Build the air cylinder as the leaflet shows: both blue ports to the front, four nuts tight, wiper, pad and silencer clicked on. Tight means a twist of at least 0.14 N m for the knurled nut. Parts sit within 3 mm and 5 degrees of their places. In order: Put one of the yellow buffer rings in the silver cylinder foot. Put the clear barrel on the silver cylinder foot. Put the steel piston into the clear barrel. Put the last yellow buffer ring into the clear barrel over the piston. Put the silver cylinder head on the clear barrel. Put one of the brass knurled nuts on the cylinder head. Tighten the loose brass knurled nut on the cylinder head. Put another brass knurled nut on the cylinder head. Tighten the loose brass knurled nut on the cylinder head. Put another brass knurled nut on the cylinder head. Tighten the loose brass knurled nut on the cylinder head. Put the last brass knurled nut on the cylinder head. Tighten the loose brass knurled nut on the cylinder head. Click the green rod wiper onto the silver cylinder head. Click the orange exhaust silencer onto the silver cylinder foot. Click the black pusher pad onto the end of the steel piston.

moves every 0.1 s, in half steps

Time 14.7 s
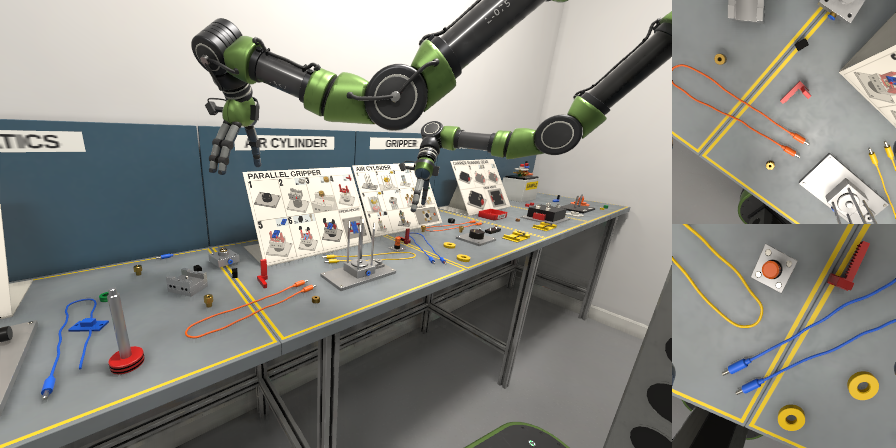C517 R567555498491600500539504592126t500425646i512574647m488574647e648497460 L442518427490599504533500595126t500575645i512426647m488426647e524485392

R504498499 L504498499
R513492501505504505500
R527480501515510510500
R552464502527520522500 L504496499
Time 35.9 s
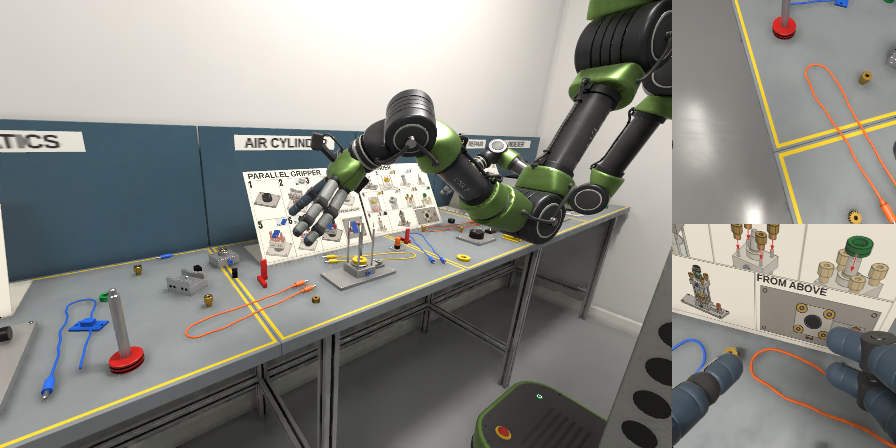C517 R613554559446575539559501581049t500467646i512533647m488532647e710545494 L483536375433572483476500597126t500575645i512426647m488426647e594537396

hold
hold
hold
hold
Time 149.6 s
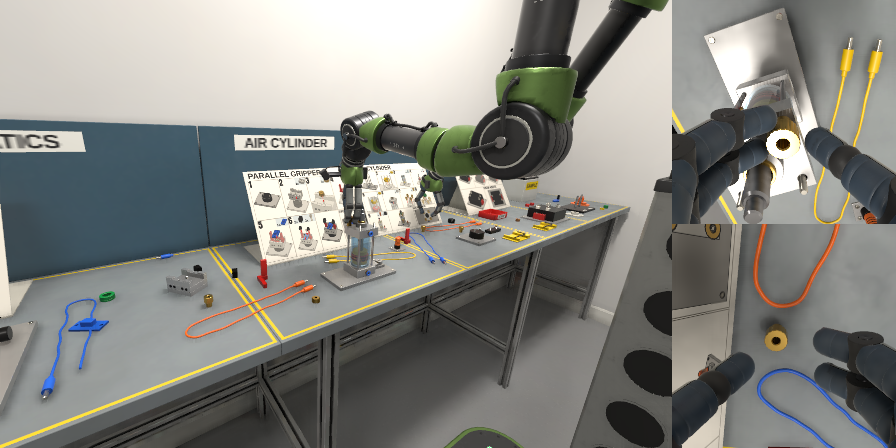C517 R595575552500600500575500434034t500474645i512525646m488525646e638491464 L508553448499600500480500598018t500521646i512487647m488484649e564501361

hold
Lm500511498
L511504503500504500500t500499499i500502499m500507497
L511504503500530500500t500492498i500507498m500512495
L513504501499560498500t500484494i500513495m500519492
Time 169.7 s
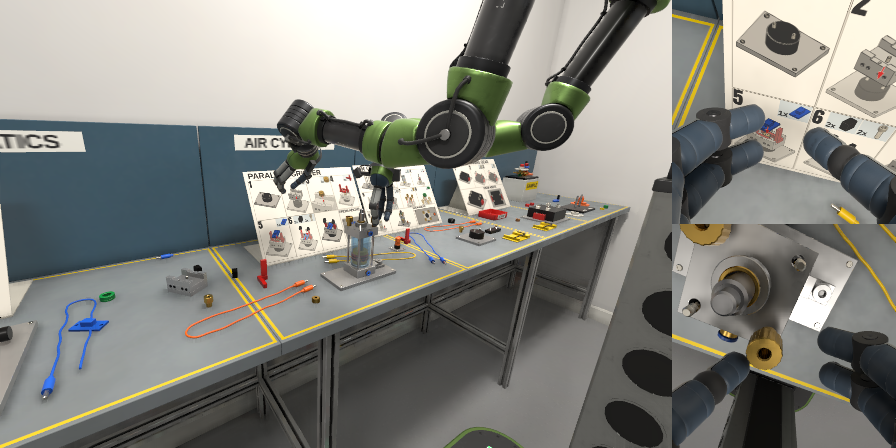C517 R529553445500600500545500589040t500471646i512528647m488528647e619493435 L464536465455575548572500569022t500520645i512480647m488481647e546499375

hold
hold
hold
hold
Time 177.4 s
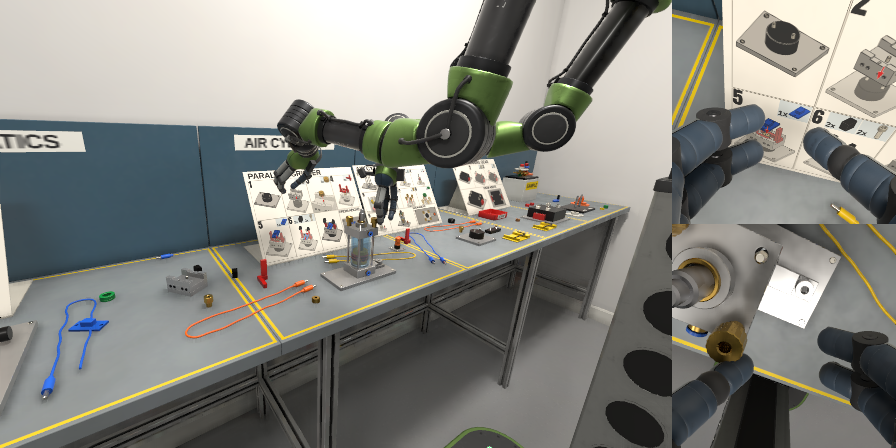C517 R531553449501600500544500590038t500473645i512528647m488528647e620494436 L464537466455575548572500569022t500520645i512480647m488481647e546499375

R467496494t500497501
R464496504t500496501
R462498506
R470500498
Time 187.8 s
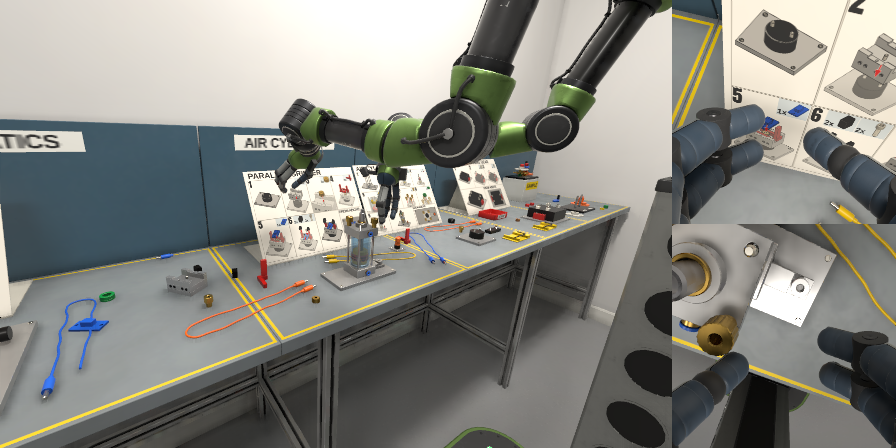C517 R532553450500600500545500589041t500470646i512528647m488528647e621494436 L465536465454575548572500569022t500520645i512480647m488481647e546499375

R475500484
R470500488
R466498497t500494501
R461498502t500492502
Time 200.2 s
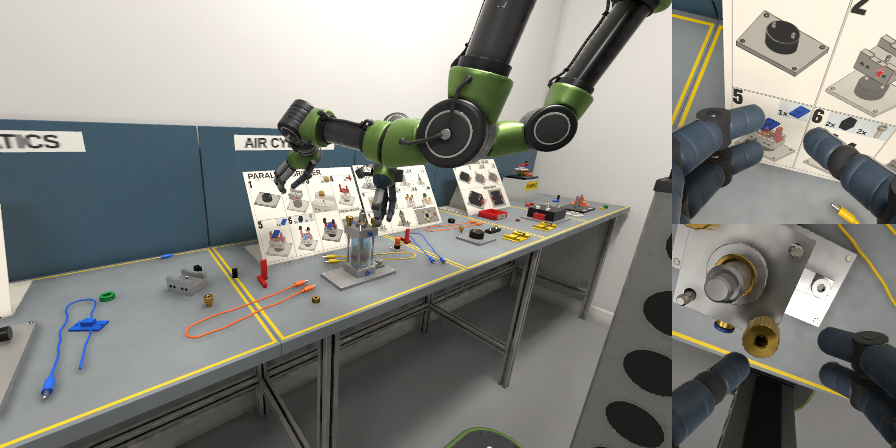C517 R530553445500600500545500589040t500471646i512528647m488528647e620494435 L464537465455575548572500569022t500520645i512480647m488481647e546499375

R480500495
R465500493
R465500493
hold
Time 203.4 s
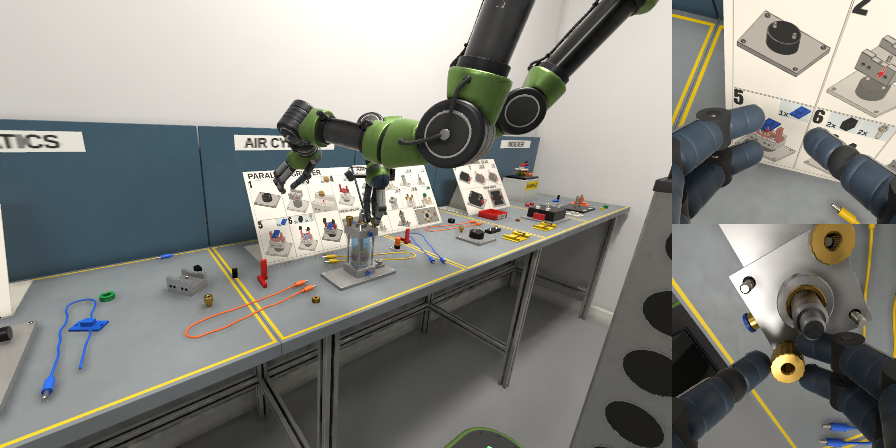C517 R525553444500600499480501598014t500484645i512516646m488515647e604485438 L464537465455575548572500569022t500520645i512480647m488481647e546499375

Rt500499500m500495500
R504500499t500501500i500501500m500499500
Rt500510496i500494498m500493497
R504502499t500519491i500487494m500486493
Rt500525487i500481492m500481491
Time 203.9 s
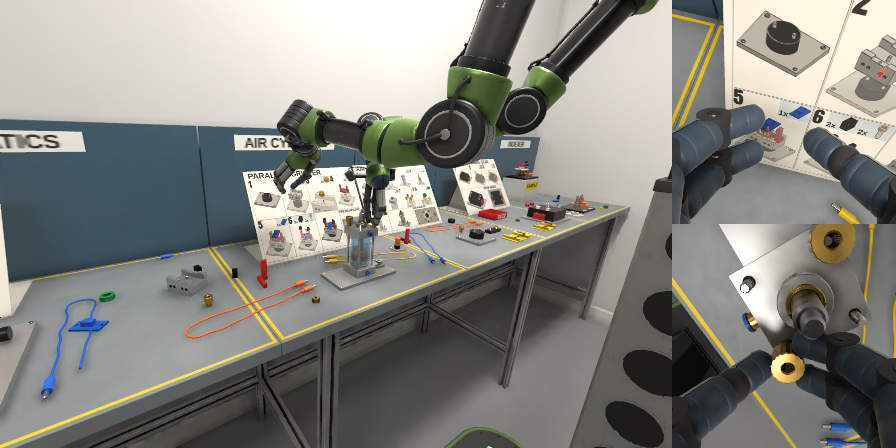C517 R525554444500600499480501598010t500486645i512513646m488513646e604485438 L464537465455575548572500569022t500520645i512480647m488481647e546499375

Rt500523488i500483492m500481491
R502498501i500484493
hold
R502498501500506500500
R502498501501534502500
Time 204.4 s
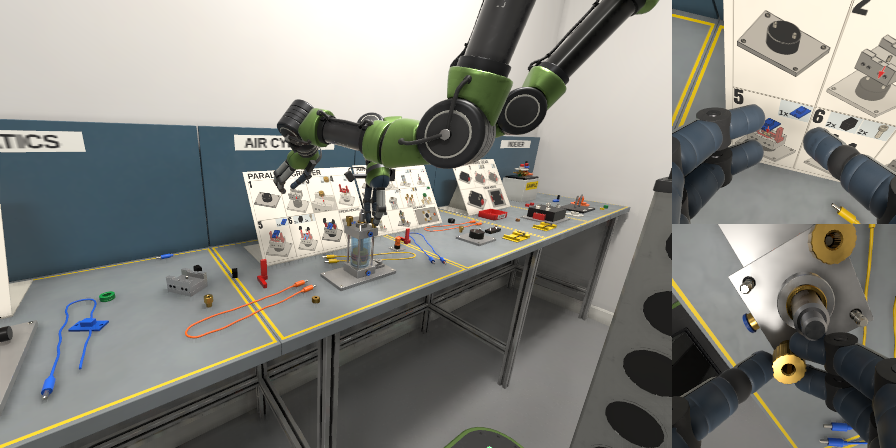C517 R525554444501600500482501598008t500487644i512512645m488512646e604485438 L464537465455575548572500569022t500520645i512480647m488481647e546499375

R502498501501564502500
R506498500501580502500
R508498498500580500500
R510498497500574500500
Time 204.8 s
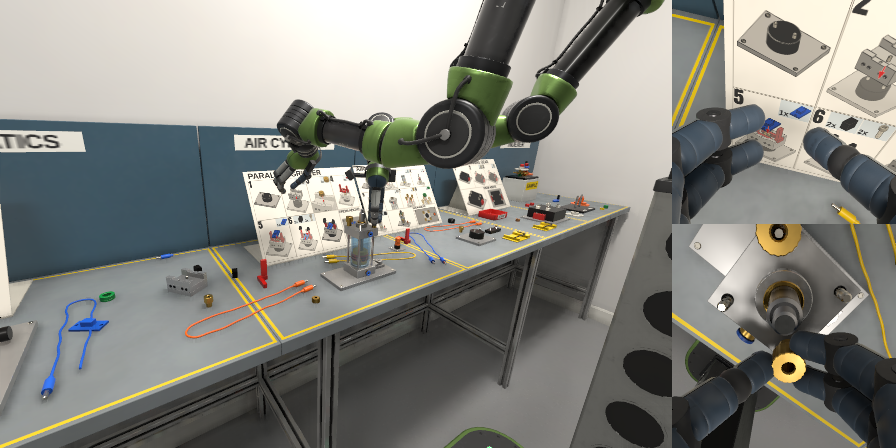C517 R525554444500600500521500598008t500487644i512512645m488512646e611489437 L464537465455575548572500569022t500520645i512480647m488481647e546499375

R508498498498568501500
R508498498498556501500
R510498497498540501500
R510498497500524500500
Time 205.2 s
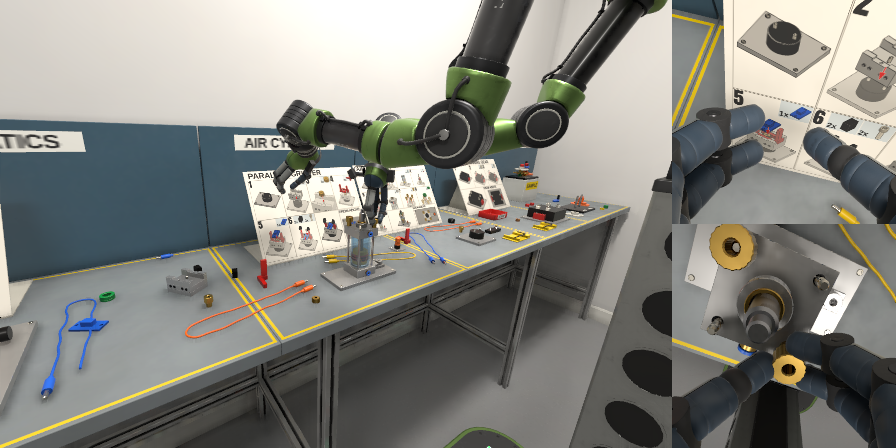C517 R524554444500600500547500588007t500487644i512510645m488513646e616492435 L464537466455575548572500569022t500520645i512480647m488481647e546499375

Ri500487494m500480491
hold
R512498497500504500500
hold
hold
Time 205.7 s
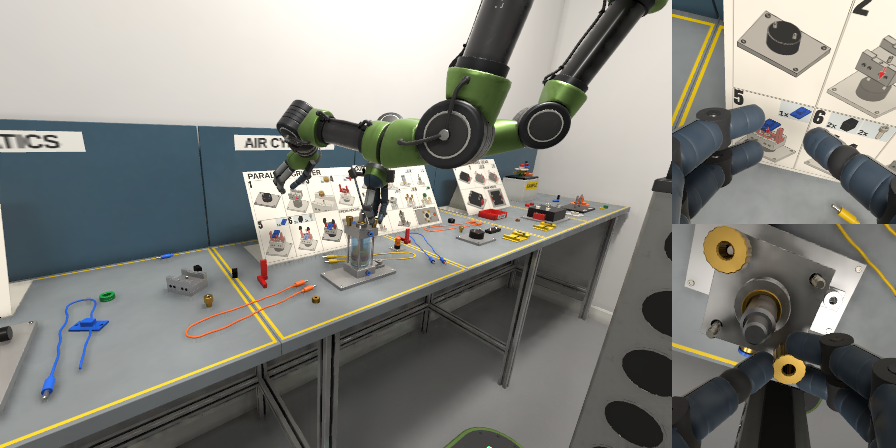C517 R524554444500600500550500587007t500487644i512510645m488513646e617493435 L464537465455575548572500569022t500520645i512480647m488481647e546499375

R509498495500526500500
R509498495500548500500
R509498495500568500500
R509498495498570501500i500489495m500479490
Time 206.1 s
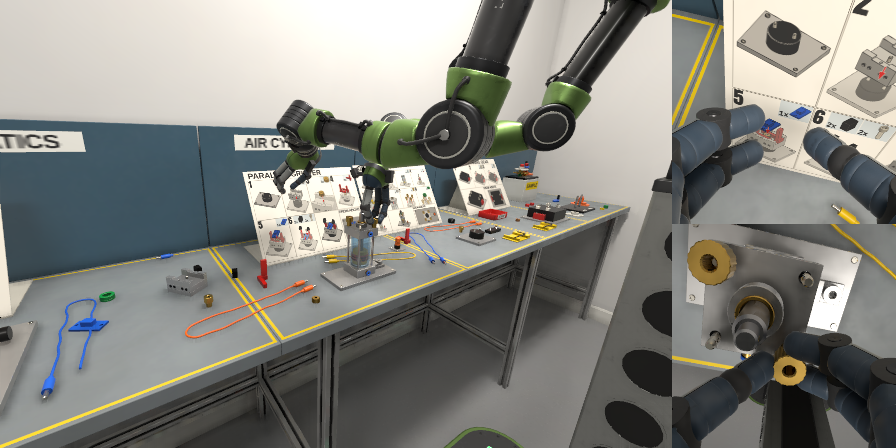C517 R524554444500600501566500575007t500487644i512508645m488514646e620494434 L464537466455575548572500569022t500520645i512480647m488481647e546499375

R509498493498554501500
Ri500493496m500477489
hold
hold
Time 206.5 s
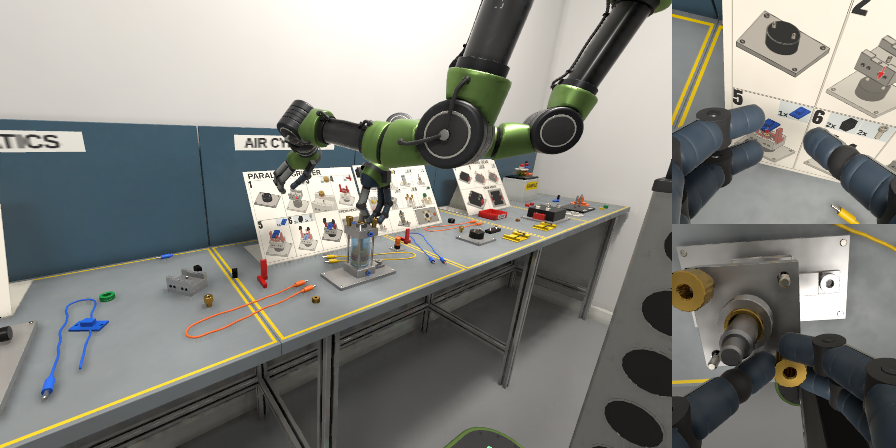C517 R524554445500600500581500559006t500488644i512506644m488515647e623495432 L464537466455575548572500569022t500520645i512480647m488481647e546499375

hold
Ri500495497
Rt500516492i500496498m500481492
R512496490t500505498i500499499m500493498
Rt500499500i500501500m500501500
R511494495t500498500i500502500m500502500
R507490496t500497500i500504500m500502500
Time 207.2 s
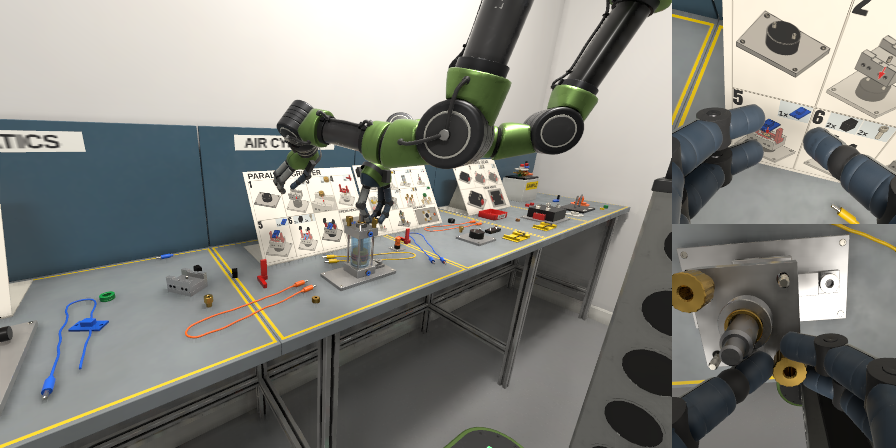C517 R524553445499600500581500558010t500485644i512507644m488518647e623495432 L464537466455575548572500569022t500520645i512480647m488481647e546499375

R507472496t500497500i500504500m500503500
R507450496i500503500
R506436498i500501499m500501500
R502436499i500501499
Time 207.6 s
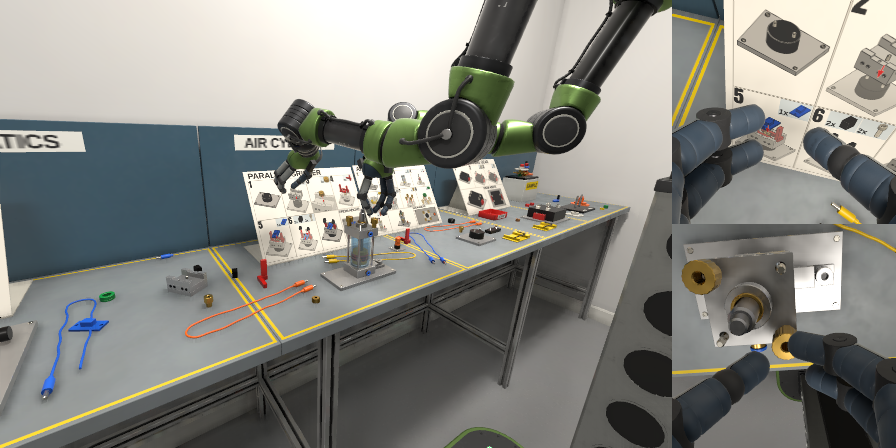C517 R525546444500600500581500558016t500483644i512511644m488520647e623495432 L464536465455575548572500569022t500520645i512480647m488481647e546499375

R501452502t500499501i500506501
Rt500498501i500506502
Rt500498501i500506502
Rt500498500
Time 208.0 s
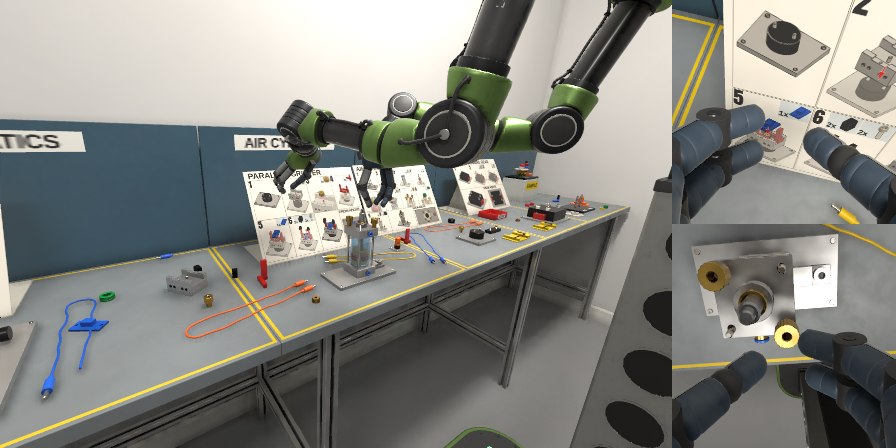C517 R524542445500600500581500558021t500481645i512517646m488520647e622495433 L464537465455575548572500569022t500520645i512480647m488481647e546499375

hold
Rt500499500
R506498500500502500500t500495500i500505500m500504499
R524502506500508500500t500494500i500507500m500505499
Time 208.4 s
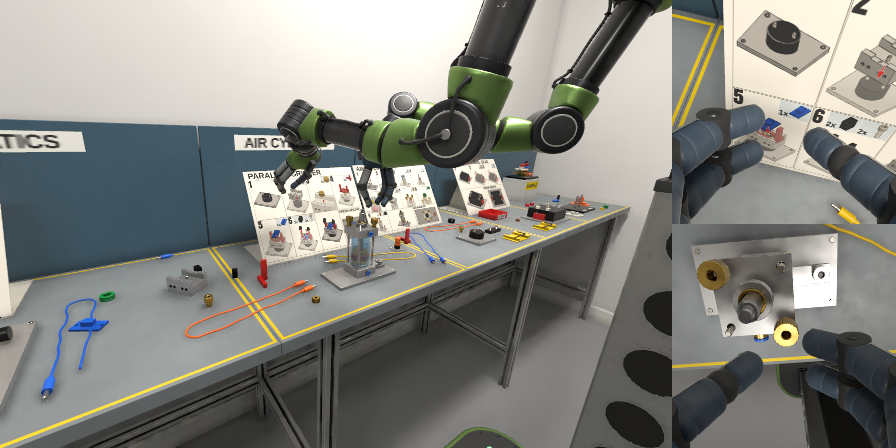C517 R524542444500600500582500558026t500478645i512520646m488521647e622495433 L464537465455575548572500569022t500520645i512480647m488481647e546499375

R549504513500516500500m500505500
R583510523500528500500
R610512530500538500500
R628514535498544501500
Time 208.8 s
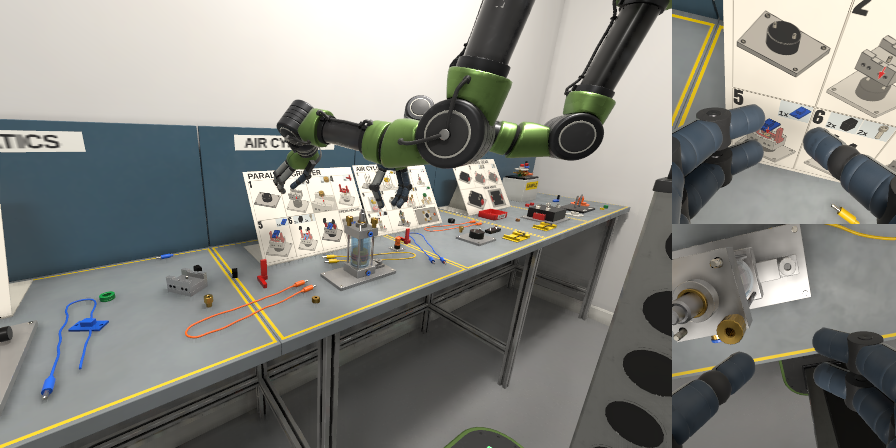C517 R537543448500600500590500544034t500474645i512525646m488525647e633498431 L464537465455575548572500569022t500520645i512480647m488481647e546499375

R637516539500546500500
R640516540500548500500
R642518542499548498500
R641518544500550500500
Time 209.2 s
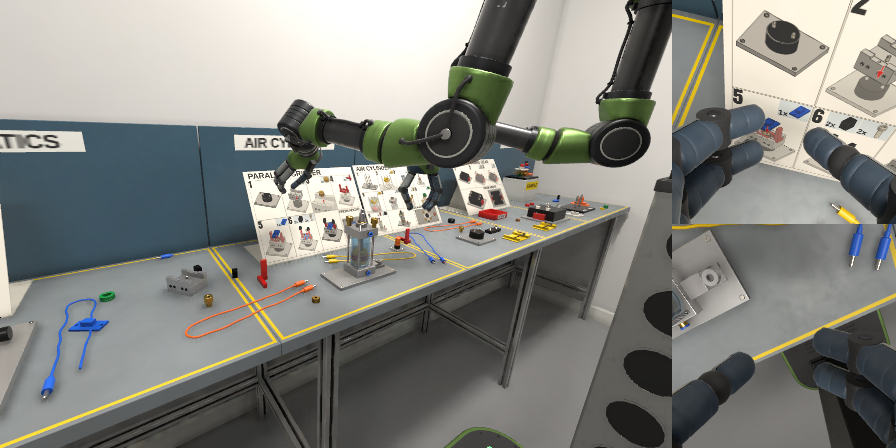C517 R559546455500600499598501520034t500474645i512525646m488525647e653501425 L464537465455575548572500569022t500520645i512480647m488481647e546499375

R639518547500550500500
R634520556500552500500
R628520566499552498500
R621522579499548498500
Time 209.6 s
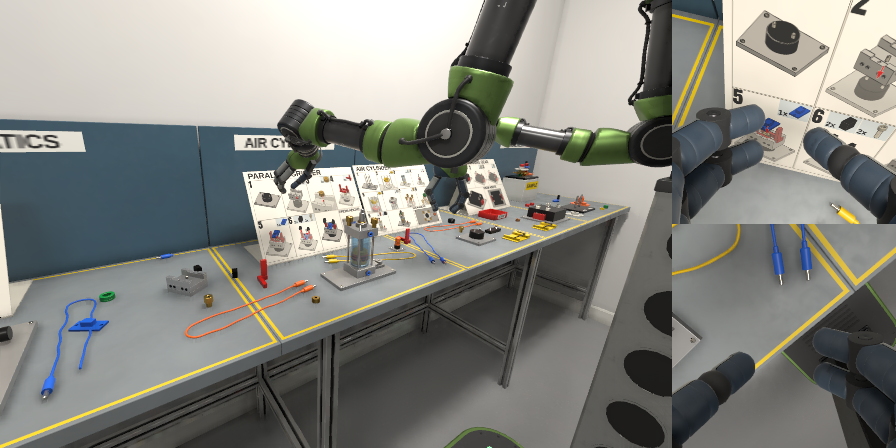C517 R580549464499600498600501491034t500474645i512525646m488525647e668500415 L464537465455575548572500569022t500520645i512480647m488481647e546499375

R612524589501544498500
R600524601501540498500
R589526612501536498500
R579524621501532498500
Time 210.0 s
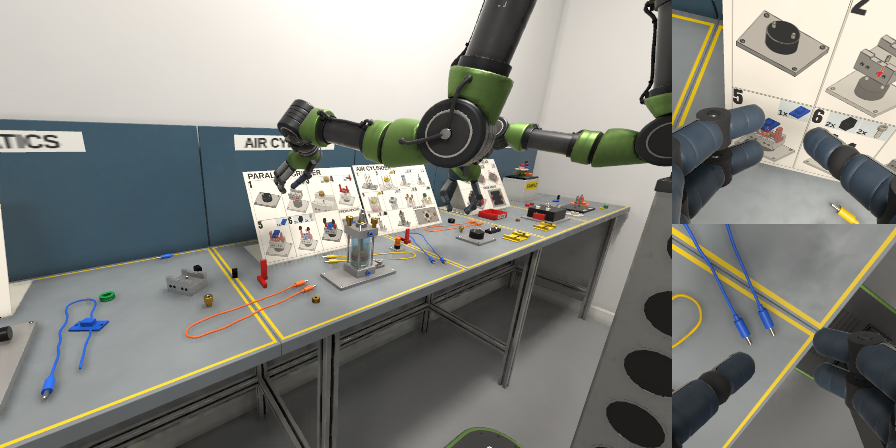C517 R596553480499600498595500470034t500474645i512525646m488525647e668499408 L464537465455575548572500569022t500520645i512480647m488481647e546499375

R571526628503530497500
R563526632503530497500
R560526633504530499500
R558524635502530499500
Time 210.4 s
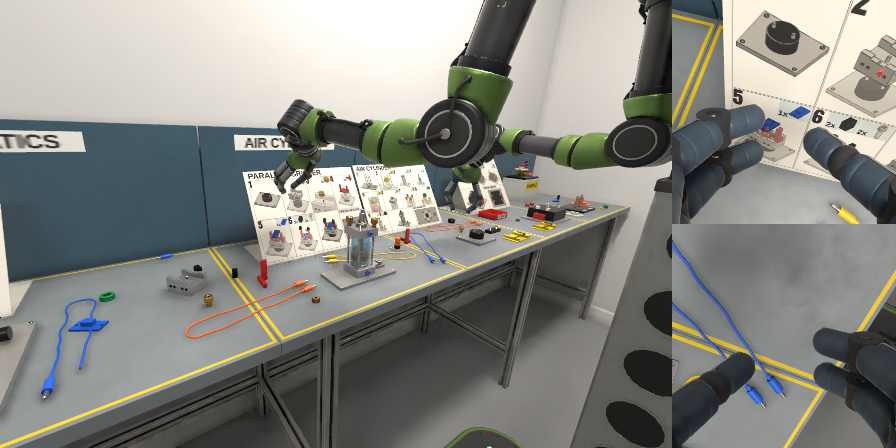C517 R606558500499600498589500454034t500474645i512525646m488525647e660500413 L464537466455575548572500569022t500520645i512480647m488481647e546499375

R560524635502530499500
R558524635501530498500
R560524633501528498500
R558526633503528497500
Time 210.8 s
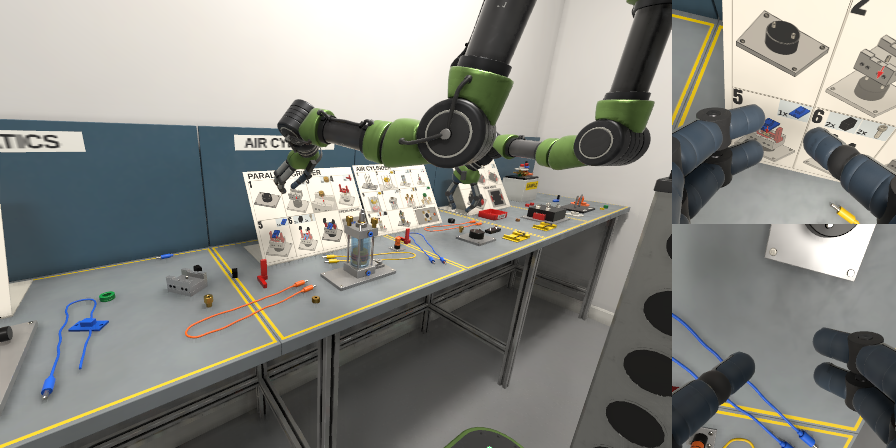C517 R615562521499600498580500440034t500474645i512525646m488525647e654501426 L464537465455575548572500569022t500520645i512480647m488481647e546499375

R559530631504526499500
R560538627502528499500
R563548622502528499500
R561560608502530499500
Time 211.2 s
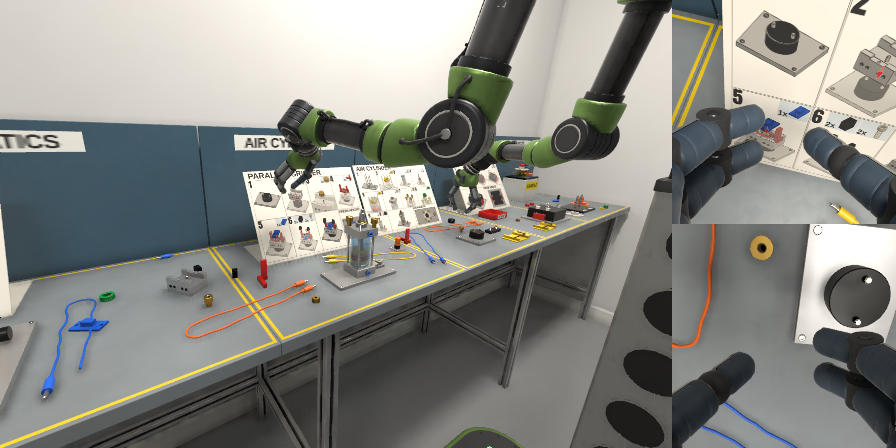C517 R625569542499600499570500429034t500474645i512525646m488525647e651499443 L464537466455575548572500569022t500520645i512480647m488481647e546499375

R557570592502532499500
R547568566501528498500
R535560544503524497500
R520538521
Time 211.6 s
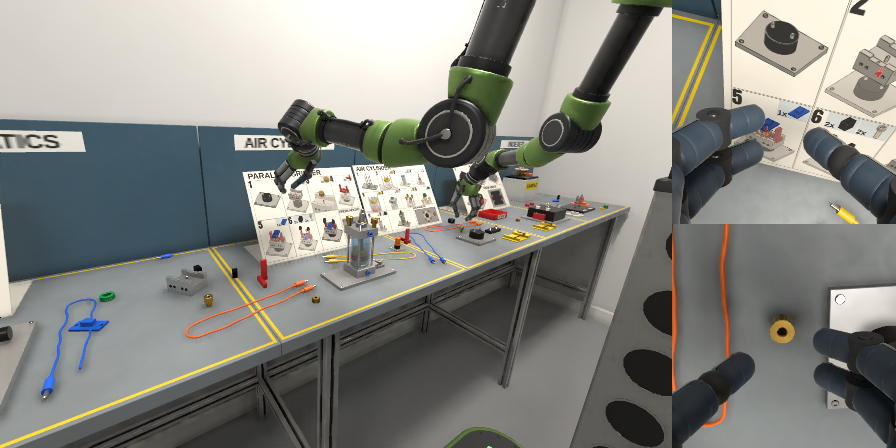C517 R632579553500600499558499419034t500474645i512525646m488525647e651495456 L464537466455575548572500569022t500520645i512480647m488481647e546499375

R510520508502508499500
hold
R502500499
hold
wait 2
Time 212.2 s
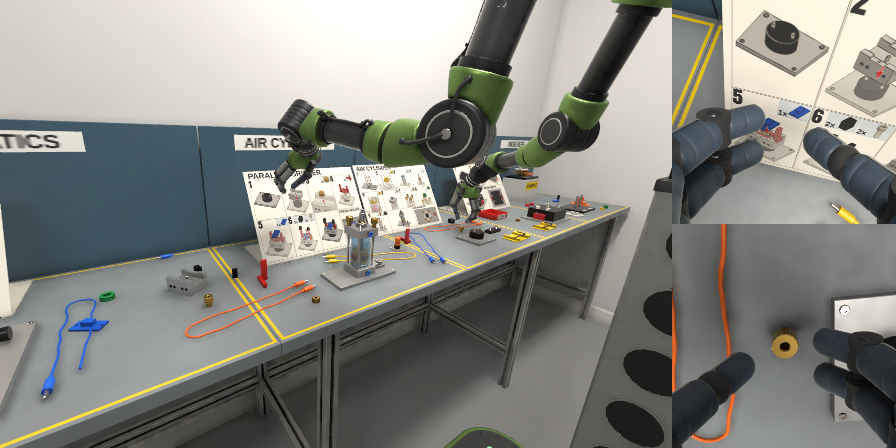C517 R633581553500600500557499418034t500474645i512525646m488525647e651495458 L464537466455575548572500569022t500520645i512480647m488481647e546499375

hold
R499498498
hold
R499498496
hold
R499498498
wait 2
R495520497
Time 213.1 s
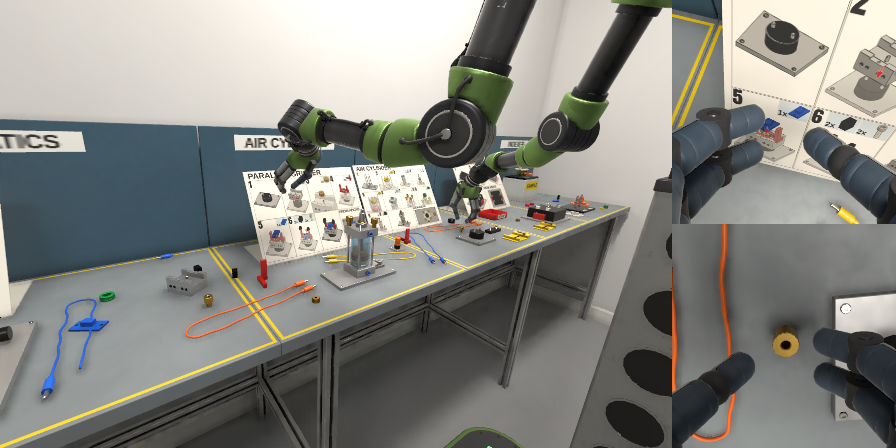C517 R633581553500600500557500418034t500474645i512525646m488525647e651495458 L464537466455575548572500569022t500520645i512480647m488481647e546499375

R493540496502500501500
R493552496
R495548497
R499534498
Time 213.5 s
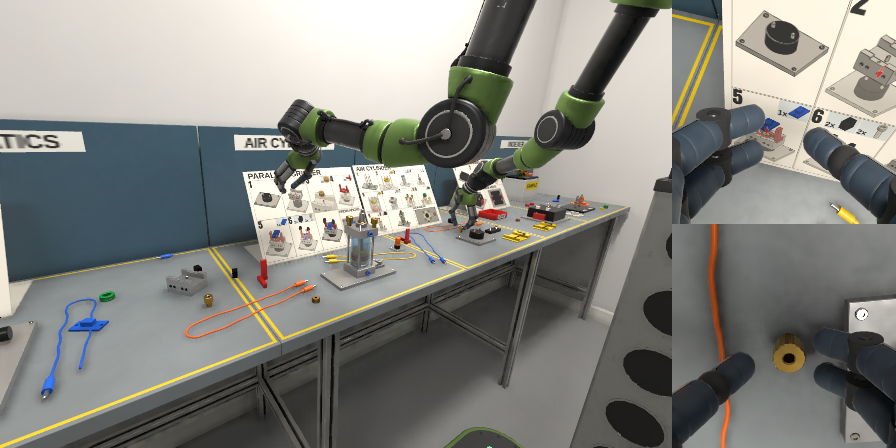C517 R632589553500600500557500418034t500474645i512525646m488525647e650493461 L464537466455575548572500569022t500520645i512480647m488481647e546499375

hold
R501506498
hold
hold
hold
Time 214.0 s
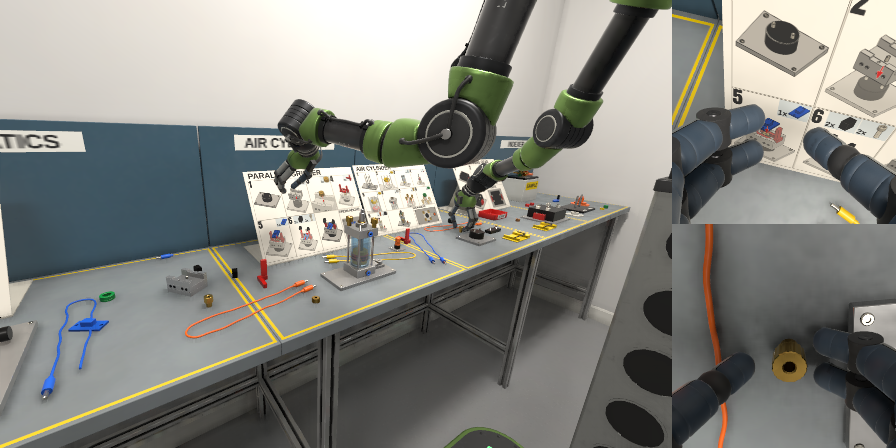C517 R632590553500600501557501418034t500474645i512525646m488525647e650493463 L464536466455575548572500569022t500520645i512480647m488481647e546499375

Rt500507501i500492501m500491500
Rt500511501i500489501m500488500
Rt500512500i500488500m500487500
Rt500503499i500497499m500497499
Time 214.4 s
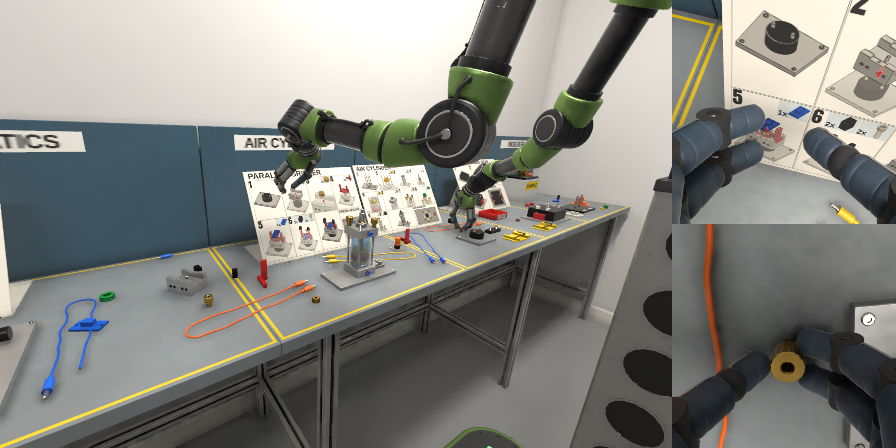C517 R632590553500600501557501418013t500484646i512515647m488514647e650493463 L464537466455575548572500569022t500520645i512480647m488481647e546499375

Rt500507497i500494498m500494498
Rt500511496i500492497m500492497
Rt500513495i500489496m500490496
hold
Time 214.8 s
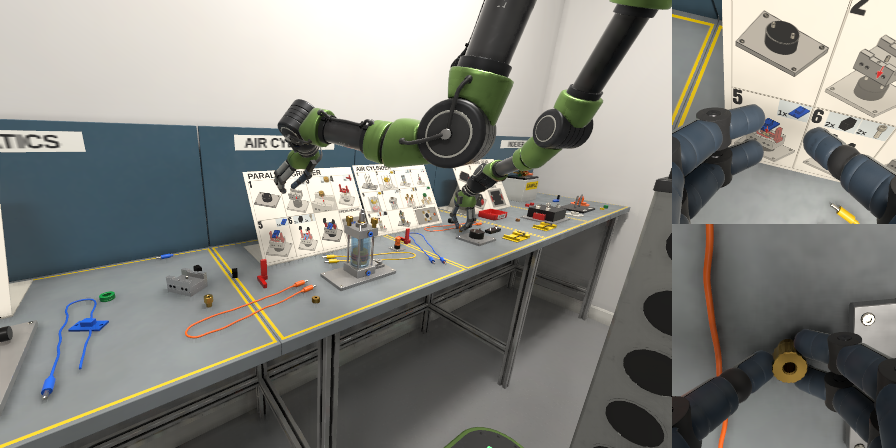C517 R632590553500600501557501418009t500487644i512514646m488512646e650493463 L464537466455575548572500569022t500520645i512480647m488481647e546499375

Rt500510496
R499496498
R499486498
R501470498
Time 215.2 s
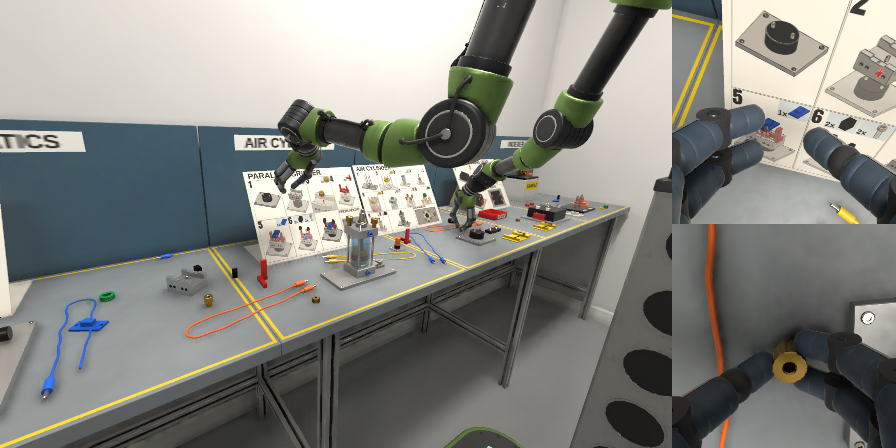C517 R631589553500600501557501418009t500487644i512514646m488512646e650493462 L464537466455575548572500569022t500520645i512480647m488481647e546499375

R501456498
R501450498
R501456498
R501470496
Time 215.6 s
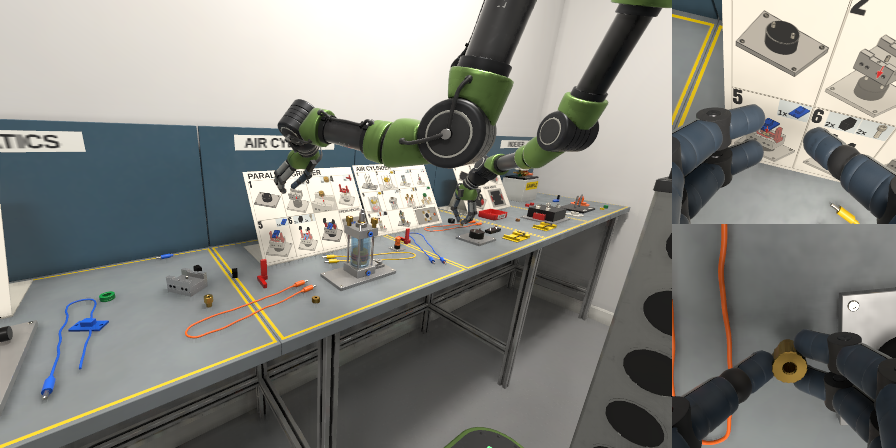C517 R632582553500600501557501418009t500487644i512514646m488512646e651495458 L464537465455575548572500569022t500520645i512480647m488481647e546499375

hold
hold
R500498500
hold
